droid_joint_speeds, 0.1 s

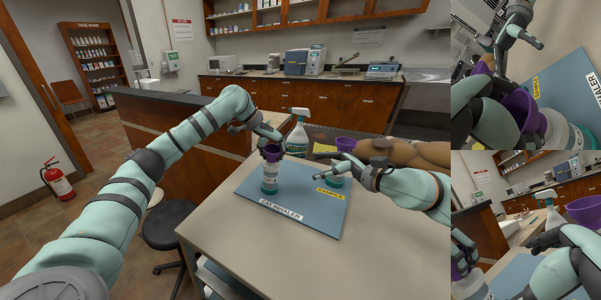R joints 84 36 -68 77 -86 18 -127, 605 99 139, -16 91 -38, 98 20 7, 81, tips 13 -9 103, 18 87 105, 3 87 105. L joints 74 58 -37 76 130 -95 -9, 585 222 139, 5 -4 -100, -38 92 -5, 24, tips 10 -20 103, 21 -56 103, 3 -57 104. Torso joints 245. Base. Camera 132 53 450, 69 52 -51, 57 -82 -7

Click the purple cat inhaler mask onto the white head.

[-0.01, -0.01, 0.01, -0.01, 0.01, 0.01, -0.02, 0.00, 0.000, 0.000, 0.000, 0.000, 0.000, 0.000, 0.000, 0.000, 0.000, -0.02, -0.02, 0.00, -0.02, -0.02, 0.01, -0.03, 0.89, 0.000, 0.000, 0.000, 0.000, 0.000, 0.000, 0.000, 0.000, 0.000, 0.000, 0.000, 0.000, 0.00]
